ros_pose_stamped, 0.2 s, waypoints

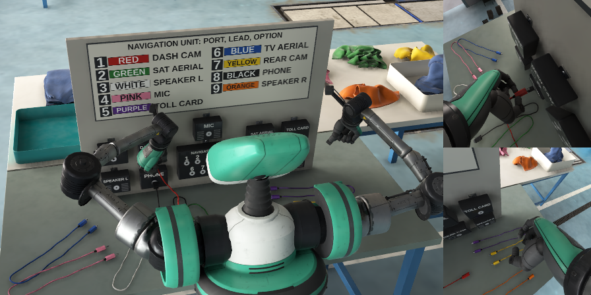R 459 -388 264, 11 40 -91, 62 -74 -26, 12, tips 17 28 106, 18 66 107, 6 43 75, -10 40 66, -21 39 60. L 565 168 180, 31 -41 -86, -3 -91 42, 2, tips 19 -35 105, 18 -58 108, 7 -45 62, -10 -43 55, -22 -42 50. Base. Camera -889 367 1272, 79 -23 -57, -25 -97 3
right_pose: {position: {x: 0.4586, y: -0.3876, z: 0.2636}, orientation: {x: -0.925, y: -0.314, z: -0.118, w: 0.178}}
right_gripper: {position: 0.0116}
right_thumb: {thumb_x: 0.0171, thumb_y: 0.0282, thumb_z: 0.1062}
right_index: {index_x: 0.0175, index_y: 0.0661, index_z: 0.1074}
right_middle: {middle_x: 0.0064, middle_y: 0.0435, middle_z: 0.0745}
right_ring: {ring_x: -0.0096, ring_y: 0.0400, ring_z: 0.0657}
right_little: {little_x: -0.0214, little_y: 0.0390, little_z: 0.0601}
left_pose: {position: {x: 0.5647, y: 0.1679, z: 0.1803}, orientation: {x: 0.964, y: 0.020, z: 0.159, w: 0.214}}
left_gripper: {position: 0.0015}
left_thumb: {thumb_x: 0.0193, thumb_y: -0.0347, thumb_z: 0.1054}
left_index: {index_x: 0.0184, index_y: -0.0577, index_z: 0.1075}
left_middle: {middle_x: 0.0065, middle_y: -0.0448, middle_z: 0.0621}
left_ring: {ring_x: -0.0100, ring_y: -0.0431, ring_z: 0.0551}
left_little: {little_x: -0.0223, little_y: -0.0425, little_z: 0.0503}
base: {forward: 0.0000, left: 0.0000, turn_left: 0.000}

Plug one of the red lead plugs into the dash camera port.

right_pose: {position: {x: 0.4587, y: -0.3874, z: 0.2636}, orientation: {x: -0.925, y: -0.314, z: -0.118, w: 0.178}}
right_gripper: {position: 0.0121}
right_thumb: {thumb_x: 0.0171, thumb_y: 0.0273, thumb_z: 0.1064}
right_index: {index_x: 0.0173, index_y: 0.0662, index_z: 0.1069}
right_middle: {middle_x: 0.0062, middle_y: 0.0433, middle_z: 0.0750}
right_ring: {ring_x: -0.0097, ring_y: 0.0407, ring_z: 0.0652}
right_little: {little_x: -0.0213, little_y: 0.0390, little_z: 0.0602}
left_pose: {position: {x: 0.5801, y: 0.1685, z: 0.1792}, orientation: {x: 0.965, y: -0.001, z: 0.147, w: 0.218}}
left_gripper: {position: 0.0000}
left_thumb: {thumb_x: 0.0196, thumb_y: -0.0419, thumb_z: 0.1013}
left_index: {index_x: 0.0195, index_y: -0.0509, index_z: 0.1040}
left_middle: {middle_x: 0.0066, middle_y: -0.0443, middle_z: 0.0625}
left_ring: {ring_x: -0.0106, ring_y: -0.0430, ring_z: 0.0556}
left_little: {little_x: -0.0216, little_y: -0.0421, little_z: 0.0503}
base: {forward: 0.0000, left: -0.0001, turn_left: 0.000}
